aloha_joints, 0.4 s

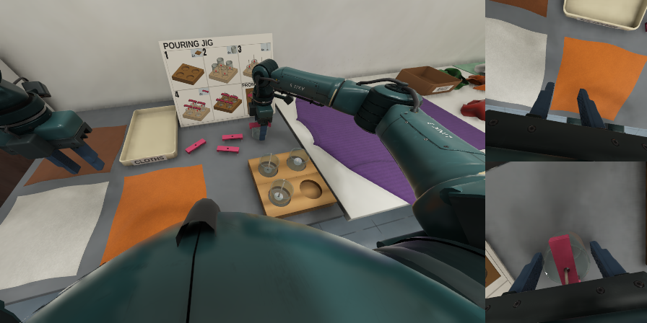R joints 80 28 -84 70 -99 89 -46, 566 -177 31, -1 0 -100, -100 5 1, 76. L joints 108 67 -97 120 101 -95 53, 381 280 162, 0 0 -100, 0 -100 0, 39. Torso joints 304. Base. Head -12 52. Camera 103 -15 446, 61 -12 -78, -20 -98 0
[1.882, 1.163, -1.688, 2.086, 1.758, -1.659, 0.924, 0.35, 1.392, 0.493, -1.459, 1.216, -1.726, 1.547, -0.809, 0.69, 0.304, 0.000, 0.000, 0.000, -0.201, 0.900]

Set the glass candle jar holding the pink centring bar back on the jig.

[1.882, 1.163, -1.688, 2.086, 1.758, -1.659, 0.924, 0.35, 1.391, 0.495, -1.459, 1.218, -1.727, 1.546, -0.808, 0.64, 0.304, 0.000, 0.000, 0.000, -0.199, 0.899]
